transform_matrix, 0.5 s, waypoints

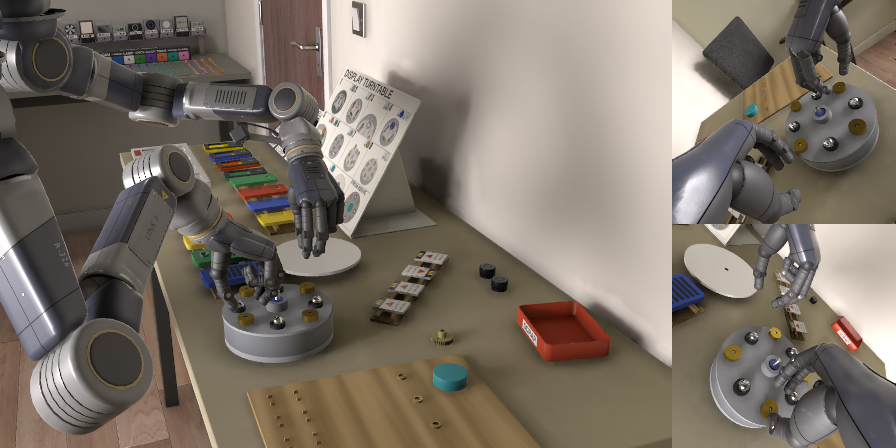R 377 -32 89, 0 1 -100, 93 36 0, 29, tips 15 25 124, 24 69 125, 6 69 125, -10 40 66, -22 40 59. L 484 110 102, -5 -7 -100, -20 98 -6, 28, tips 15 -25 124, 24 -69 125, 6 -69 125, -10 -41 66, -21 -40 59. Base. Camera 345 -1062 596, 15 92 -36, 99 -17 -2
right matrix: -0.356 0.934 -0.002 0.377 0.934 0.356 0.010 -0.032 0.010 0.001 -1.000 0.089; gripper: 0.029; thumb: 0.015 0.025 0.124; index: 0.024 0.069 0.125; middle: 0.006 0.069 0.125; ring: -0.010 0.040 0.066; little: -0.022 0.040 0.059
left matrix: -0.979 -0.200 -0.050 0.484 -0.196 0.978 -0.070 0.110 0.063 -0.058 -0.996 0.102; gripper: 0.028; thumb: 0.015 -0.025 0.124; index: 0.024 -0.069 0.125; middle: 0.006 -0.069 0.125; ring: -0.010 -0.041 0.066; little: -0.021 -0.040 0.059
base: 0.000 0.000 0.000

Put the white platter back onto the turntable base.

right matrix: -0.242 0.970 -0.032 0.445 0.956 0.244 0.162 0.056 0.165 0.009 -0.986 0.101; thumb: 0.014 0.025 0.124; little: -0.021 0.040 0.059
left matrix: -0.842 -0.535 -0.069 0.490 -0.522 0.840 -0.147 0.164 0.137 -0.088 -0.987 0.101; gripper: 0.029; thumb: 0.015 -0.026 0.124; index: 0.023 -0.069 0.125
